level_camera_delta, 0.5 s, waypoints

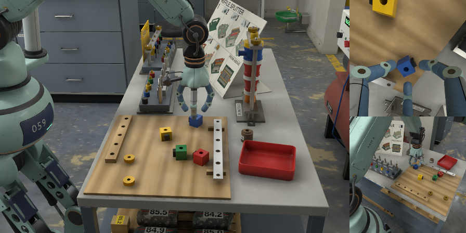R 44 575 1087, -1 100 1, 9 -1 100, 48, tips 0 -32 147, 28 16 146, -28 16 146. Base. Camera 634, -1 48 88, 100 3 0

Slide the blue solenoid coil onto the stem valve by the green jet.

R500522501500500500501t500500500i500501500m500500500 B500500500
